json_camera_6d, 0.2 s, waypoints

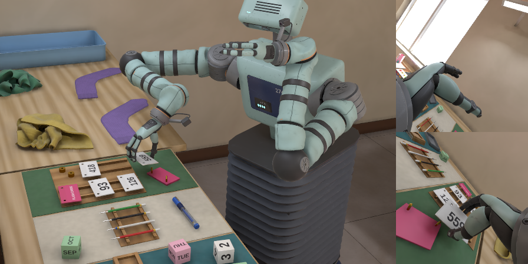R -165 74 1688, -13 94 32, -80 9 -60, 51, tips 13 8 104, 18 72 105, 3 72 105. L 78 -213 1397, -98 -12 18, 21 -24 95, 81, tips 13 10 103, 18 -89 104, 3 -89 105. Base. Camera 868, 4 -90 -44
{"right": {"position": [-0.165, 0.074, 1.688], "rotation": [0.590, 0.336, -0.734, -0.797, 0.094, -0.597], "gripper": 0.051, "thumb": [0.013, 0.008, 0.104], "index": [0.018, 0.072, 0.105], "middle": [0.003, 0.072, 0.105]}, "left": {"position": [0.078, -0.213, 1.397], "rotation": [0.069, -0.965, -0.254, 0.206, -0.236, 0.950], "gripper": 0.081, "thumb": [0.013, 0.010, 0.103], "index": [0.018, -0.089, 0.104], "middle": [0.003, -0.089, 0.105]}, "base": [0.000, 0.000, 0.000]}

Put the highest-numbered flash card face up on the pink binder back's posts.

{"right": {"position": [-0.129, 0.082, 1.677], "rotation": [0.666, 0.335, -0.667, -0.741, 0.195, -0.642], "gripper": 0.037, "thumb": [0.013, 0.012, 0.104], "index": [0.018, 0.069, 0.105], "middle": [0.003, 0.071, 0.105]}, "left": {"position": [0.079, -0.212, 1.396], "rotation": [0.070, -0.964, -0.255, 0.206, -0.236, 0.950], "gripper": 0.081, "thumb": [0.013, 0.010, 0.103], "index": [0.018, -0.089, 0.104], "middle": [0.003, -0.089, 0.105]}, "base": [0.000, 0.000, 0.001]}
